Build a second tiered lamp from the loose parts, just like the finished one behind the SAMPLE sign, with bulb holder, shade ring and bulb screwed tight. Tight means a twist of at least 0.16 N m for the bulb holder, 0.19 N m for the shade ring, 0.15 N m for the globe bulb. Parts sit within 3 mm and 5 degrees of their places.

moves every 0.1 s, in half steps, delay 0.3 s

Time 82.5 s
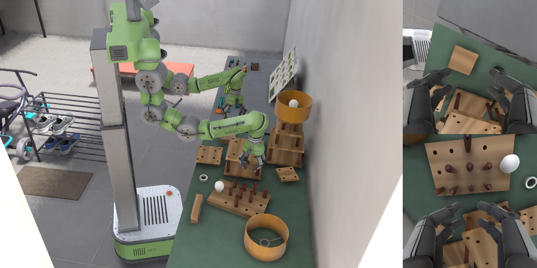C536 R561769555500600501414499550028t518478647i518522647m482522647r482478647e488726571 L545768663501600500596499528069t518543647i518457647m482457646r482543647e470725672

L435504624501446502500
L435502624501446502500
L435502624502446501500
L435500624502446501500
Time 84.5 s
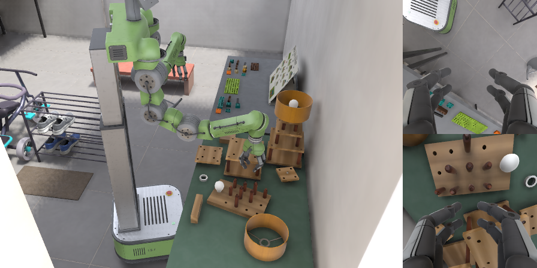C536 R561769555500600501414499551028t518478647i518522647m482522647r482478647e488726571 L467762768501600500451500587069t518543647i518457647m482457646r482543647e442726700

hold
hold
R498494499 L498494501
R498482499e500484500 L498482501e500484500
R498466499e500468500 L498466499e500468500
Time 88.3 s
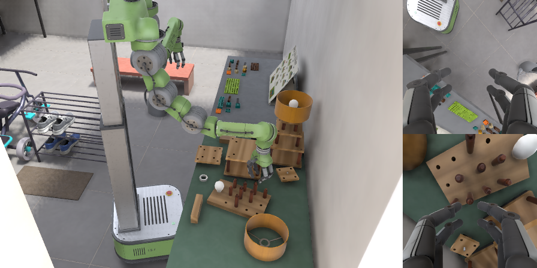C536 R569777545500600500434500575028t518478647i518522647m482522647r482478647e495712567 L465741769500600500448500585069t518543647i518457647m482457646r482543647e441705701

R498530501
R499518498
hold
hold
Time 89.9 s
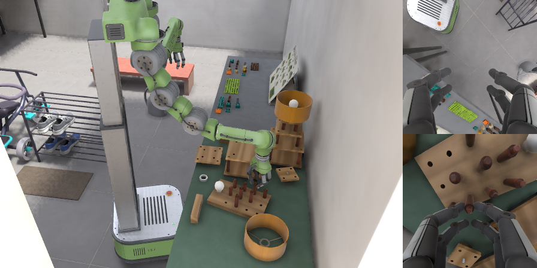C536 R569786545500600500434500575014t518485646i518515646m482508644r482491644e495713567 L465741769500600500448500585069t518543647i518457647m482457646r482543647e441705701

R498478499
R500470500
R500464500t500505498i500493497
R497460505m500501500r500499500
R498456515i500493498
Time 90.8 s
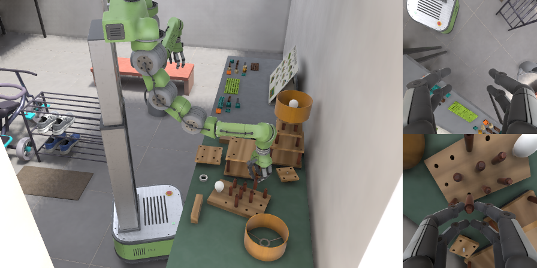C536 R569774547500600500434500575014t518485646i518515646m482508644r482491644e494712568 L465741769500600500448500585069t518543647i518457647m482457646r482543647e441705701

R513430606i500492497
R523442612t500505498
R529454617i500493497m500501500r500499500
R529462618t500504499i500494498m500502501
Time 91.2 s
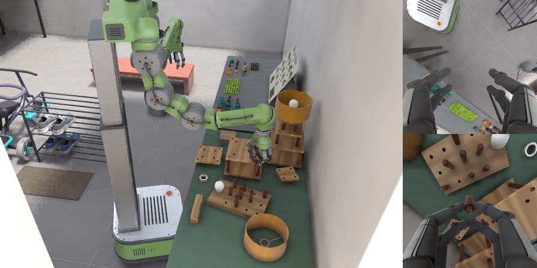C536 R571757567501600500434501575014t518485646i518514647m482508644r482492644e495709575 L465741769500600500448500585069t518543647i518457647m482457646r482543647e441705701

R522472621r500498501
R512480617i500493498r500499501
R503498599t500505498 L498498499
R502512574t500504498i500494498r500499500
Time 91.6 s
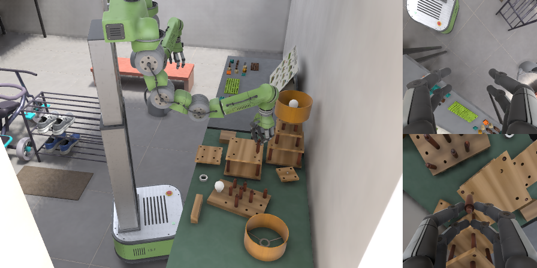C536 R577749592500600499434500575014t518484647i518515646m482509644r482491644e502704585 L465741769500600500448500585069t518543647i518457647m482457646r482543647e442705701

R501526539i500495498m500501500
R500526515t500503499i500496498m500502500r500498500
R498518501t500504499i500494498m500501500r500499500
Rt500505498i500492497m500498499r500502499
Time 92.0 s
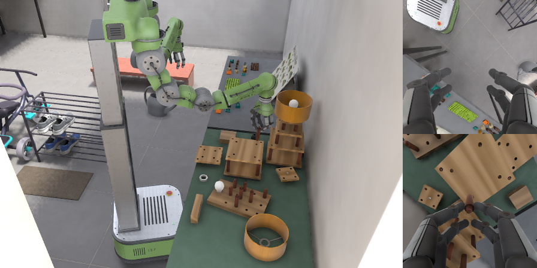C536 R578751608500600499434500575014t518485646i518515647m482509645r482490645e504703592 L465741770500600500448500585069t518543647i518457647m482457646r482543647e441705701

Rt500506498m500497499r500503499
Ri500491497m500497499r500503499
R499500496
R499510498
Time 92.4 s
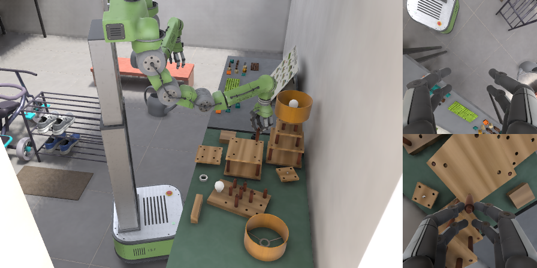C536 R578754609500600500434500575014t518485646i518515646m482508644r482491644e503704592 L465741769500600500448500585069t518543647i518457647m482457646r482543647e441705701

R499520498
R498524499i500493497
R498522499
R498518499i500493498m500501501r500499501
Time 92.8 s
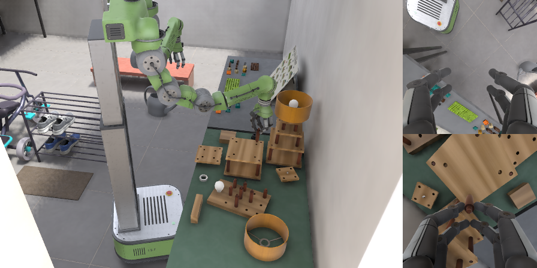C536 R578757609500600500434500575014t518485646i518514646m482508644r482492644e503705592 L465741769500600500448500585069t518543647i518457647m482457646r482543647e441705701

R498514499
R498508499t500505498
Rt500504499i500493498
Ri500494498m500501500r500499500
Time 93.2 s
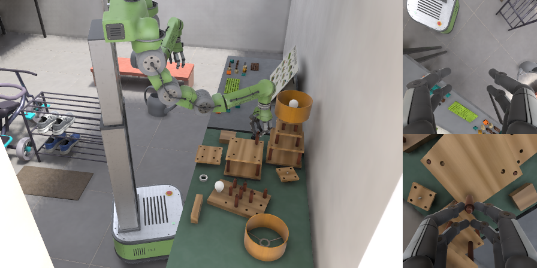C536 R578760609500600500434500575014t518485646i518515647m482508644r482491644e503706592 L465741769500600500448500585069t518543647i518457647m482457646r482543647e441705701

Rt500503499i500495498m500502500r500498500
Rt500502499i500496499
Rt500501500i500499500m500500501r500500501
Rt500499500i500501500m500499500r500501500
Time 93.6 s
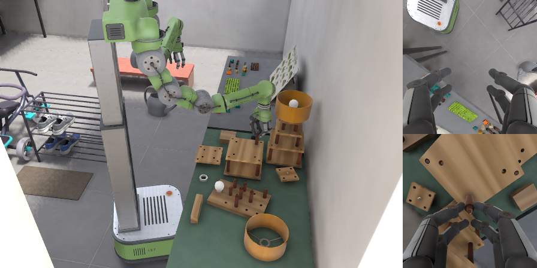C536 R578761609500600500434500575014t518485647i518515647m482510645r482490645e503706592 L465741769500600500448500585069t518543647i518457647m482457646r482543647e441705701

Rt500499500i500501500m500500499r500500499
Rt500498500i500502500m500502500r500498500
Rt500498500i500502500m500503500r500497500
Rt500495500i500506500m500508501r500492501
Rm500509501r500492501
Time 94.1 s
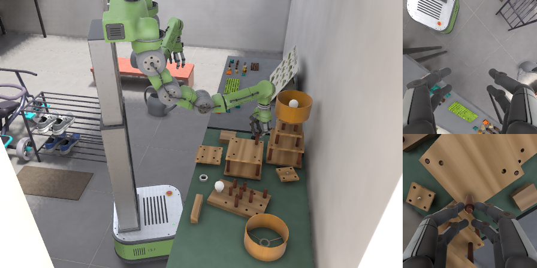C536 R578761609500600500434500575017t518483647i518516647m482510644r482490644e503706592 L465741769500600500448500585069t518543647i518457647m482457646r482543647e441705701

Rm500508502r500493502
Rm500505501r500495501
Rm500503501
hold
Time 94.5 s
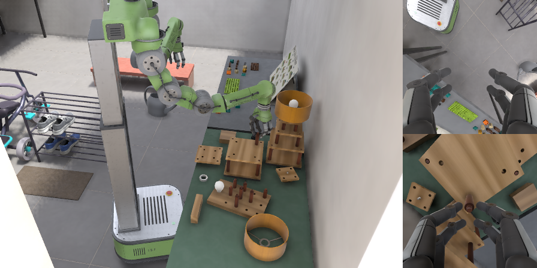C536 R578761609500600500434500575027t518478647i518521647m482518645r482482645e503706592 L465741769500600500448500585069t518543647i518457647m482457646r482543647e441705701

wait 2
R499496496
R499486496
R498474499
R498462499
R496456495500498500500
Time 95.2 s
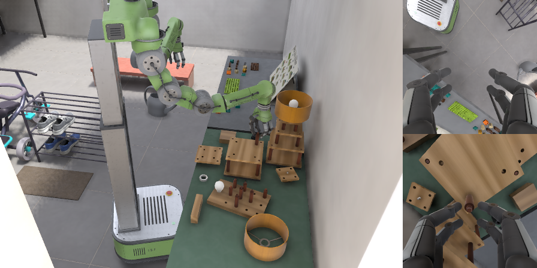C536 R578760609500600500434500575029t518478647i518522647m482521647r482478646e503706592 L465741769500600500448500585069t518543647i518457647m482457646r482543647e441705701

R488462479500488500500
R476476461500474500500
R463498436501454502500
R453514416501436502500
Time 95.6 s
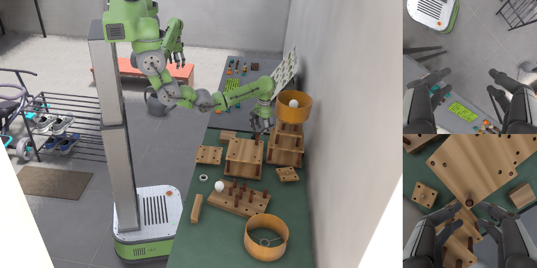C536 R578753609500600500433500574029t518478647i518522647m482521647r482478646e502704591 L465741769500600500448500585069t518543647i518457647m482457646r482543647e441705701

R446528397498422501500
R443534387498412501500
R444540383498408501500
R448542382500408500500
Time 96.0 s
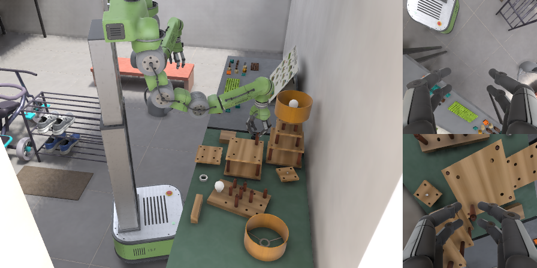C536 R570753595500600501411500545029t518478647i518522647m482521647r482478646e493708584 L465741769500600500448500585069t518543647i518457647m482457646r482543647e441705701

R450544381500408500500
R452544383498406501500
R450544383498408501500
R450542389498412501500
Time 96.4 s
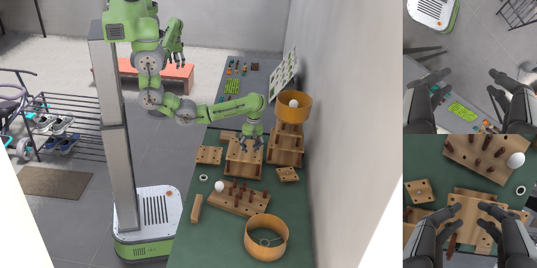C536 R559761570501600501402501482029t518478647i518522647m482521647r482478646e481712576 L465741769500600500448500585069t518543647i518457647m482457646r482543647e442705701

R456536402498422501500
R464532423498436499500
R475524449498456499500
R485518469498474501500
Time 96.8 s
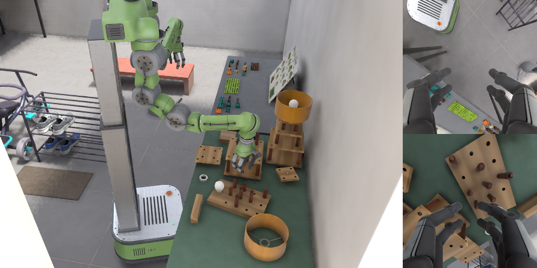C536 R548771545500600501437500423029t518478647i518522647m482521647r482478646e475713571 L465741769500600500448500585069t518543647i518457647m482457646r482543647e442705701

R494508487498488501500
R497502497500496500500
hold
hold
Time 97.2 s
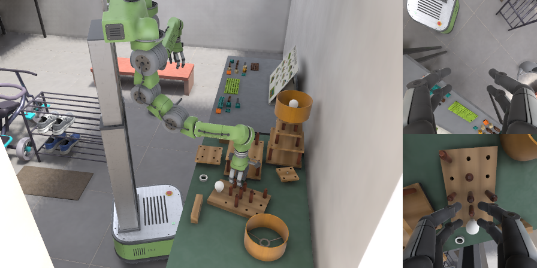C536 R544775537500600500455500410029t518478647i518522647m482521647r482478646e474713569 L465741769500600500448500585069t518543647i518457647m482457646r482543647e442705701

R498510499
R499524498
R499536498
R498542499
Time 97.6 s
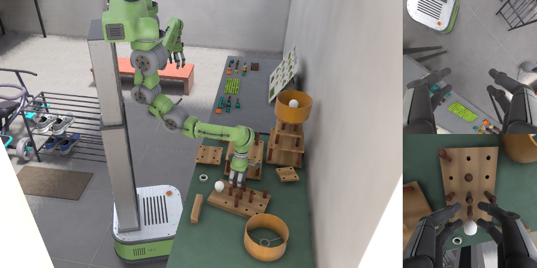C536 R544775537500600500456500410029t518478647i518522647m482521647r482478646e474713569 L465741769500600500448500585069t518543647i518457647m482457646r482543647e442705701

R498536499
R498524501
R498510501
hold
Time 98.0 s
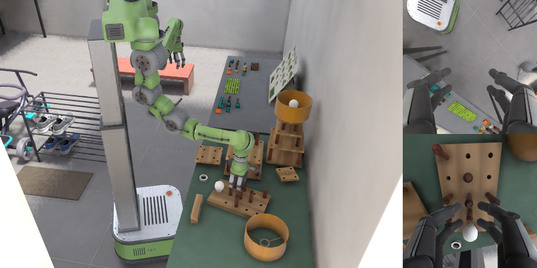C536 R544783537499600500456500410029t518478647i518522647m482521647r482478646e474715569 L465741769500600500448500585069t518543647i518457647m482457646r482543647e442705701

hold
hold
R499502498t500506500i500494499m500495500r500504500
hold
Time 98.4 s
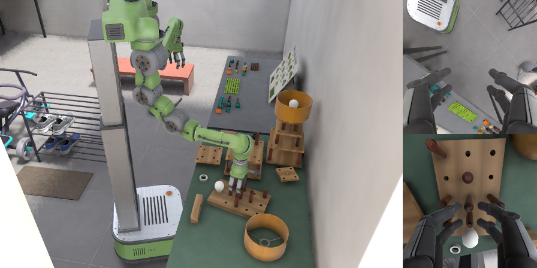C536 R544785537500600500456500410029t518478647i518522647m482521647r482478646e474716569 L465741769500600500448500585069t518543647i518457647m482457646r482543647e442705701

R498502499t500505500i500494500m500495500r500504500
Ri500499500r500501500
Rt500505498i500494498m500493498r500506498
Rt500507498i500491497m500491497r500509498
Rt500506498r500508498
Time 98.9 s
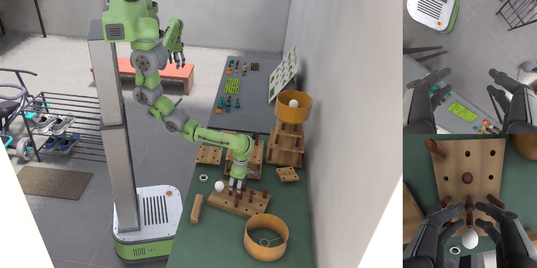C536 R544786537500600500456500410017t518484647i518517647m482517647r482482646e474716569 L465741769500600500448500585069t518543647i518457647m482457646r482543647e442705701

hold
Rt500504499i500494498m500499500r500501500
R500498500t500503499i500496499m500503501r500497501
R500490500t500502499i500497499m500504501r500496501
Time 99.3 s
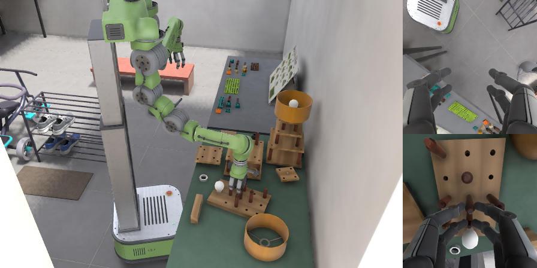C536 R544786537500600500456500410014t518486646i518515646m482508644r482490644e474716569 L465741769500600500448500585069t518543647i518457647m482457646r482543647e442705701

R498480501i500498499m500504501r500496501
R498472499t500502499m500503501r500497501
R498468499t500501500i500498500
R500466500t500502499i500497499
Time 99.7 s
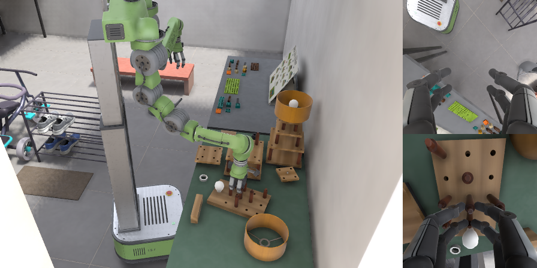C536 R544785537500600500456500410015t518485646i518516646m482511645r482488645e474715569 L465741769500600500448500585069t518543647i518457647m482457646r482543647e442705701

R501464504t500503499i500496499m500499500r500501500
R504458513
R508450527
R518440549
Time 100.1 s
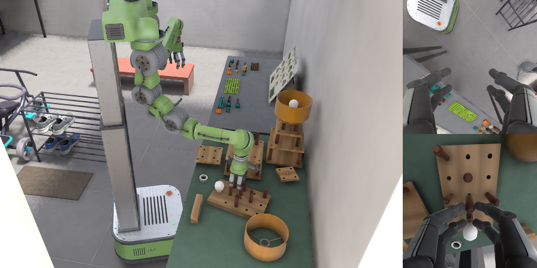C536 R544778537500600500456500410015t518485646i518516646m482512646r482486646e474714569 L465741769500600500448500585069t518543647i518457647m482457646r482543647e442705701

R526438572t500502500i500497499m500501500r500499500
R532444591t500501500i500498499
R537454600i500498500m500502501r500498501
R541456601
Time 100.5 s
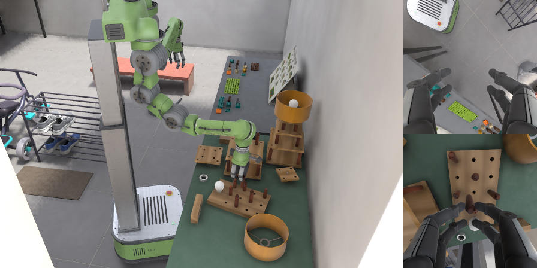C536 R547767545500600500456500410015t518485646i518516646m482511645r482487646e475711571 L465741769500600500448500585069t518543647i518457647m482457646r482543647e442705701

R544454596i500499500
R545452587m500501500r500499500
R543456577
R534474561t500501500
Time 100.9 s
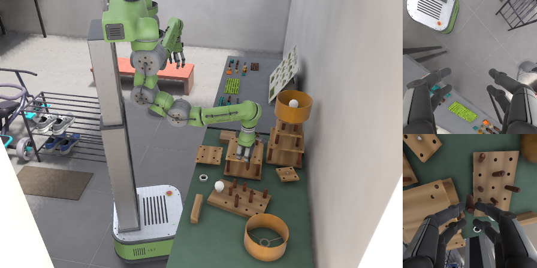C536 R555757565500600499456499410016t518485647i518517647m482513646r482485646e481707576 L465741769500600500448500585069t518543647i518457647m482457646r482543647e442705701

R523496543
R513514523
R504520507
R498514499
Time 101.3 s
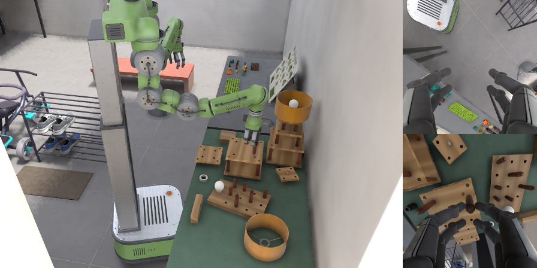C536 R564751580499600500455499410016t518485647i518517647m482514646r482484646e489703580 L465741769500600500448500585069t518543647i518457647m482457646r482543647e442705701

hold
hold
hold
R499510498
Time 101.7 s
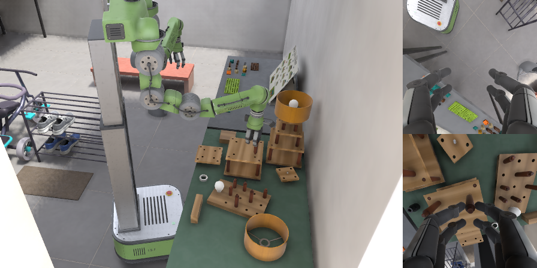C536 R565754583500600500456500410016t518485647i518517647m482514646r482484646e489704581 L465741769500600500448500585069t518543647i518457647m482457646r482543647e441705701

R501522496
R501526496
R499520498
R498518499
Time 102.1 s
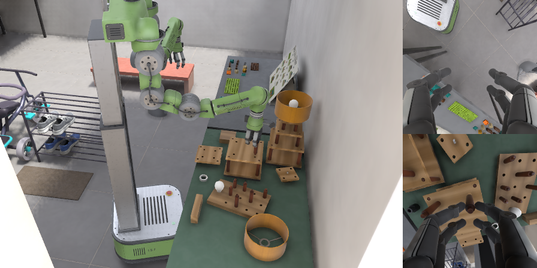C536 R565757582500600500456500410016t518485647i518517647m482514646r482484646e489705581 L465741769500600500448500585069t518543647i518457647m482457646r482543647e441705701

R498514499
R498510499
hold
hold
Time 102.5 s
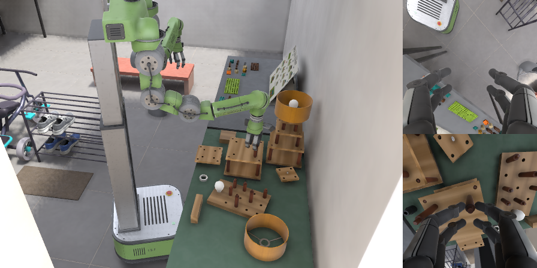C536 R565760582500600500456500410016t518485647i518517647m482514646r482484646e489707581 L465741769500600500448500585069t518543647i518457647m482457646r482543647e442705701

hold
Ri500499500
Rt500499500i500499500
Ri500501500m500501500r500499500
Rt500498500i500502500m500502500r500498500
Rt500498500i500503500m500503500r500497500
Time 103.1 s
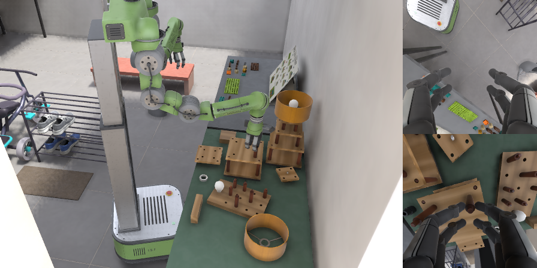C536 R565761582500600500456500410016t518485647i518517647m482514646r482484646e489707581 L465741769500600500448500585069t518543647i518457647m482457646r482543647e442705701

Rt500494500i500505500m500506500r500494500
Rm500506500
Rr500497500
hold
